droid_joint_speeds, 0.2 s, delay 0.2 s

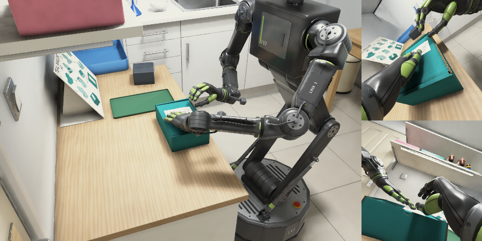R joints -2 29 -57 110 73 59 -58, 400 -70 913, 95 20 -25, 27 -11 96, 17, tips 15 31 125, 21 62 125, 4 63 125, -13 63 121, -28 65 109. L joints 49 22 -54 71 94 -65 -66, 500 15 836, 1 -24 -97, 3 97 -24, 30, tips 55 -104 74, 27 -143 98, 4 -154 101, -18 -145 98, -40 -123 85. Torso joints 436. Base. Camera 919 864 1589, -35 -73 -59, -89 45 -3

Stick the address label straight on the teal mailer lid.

[0.02, -0.03, 0.00, -0.04, 0.00, -0.01, 0.01, 0.83, 0.000, 0.000, 0.000, 0.000, 0.000, 0.000, 0.000, 0.000, 0.000, 0.000, 0.000, 0.000, 0.000, 0.000, 0.000, 0.00, 0.00, 0.00, 0.00, 0.00, 0.00, 0.00, 0.85, 0.000, 0.000, 0.000, 0.000, 0.000, 0.000, 0.000, 0.005, 0.004, 0.000, -0.003, -0.005, 0.000, 0.000, 0.000, 0.000, 0.000, 0.000, 0.00]
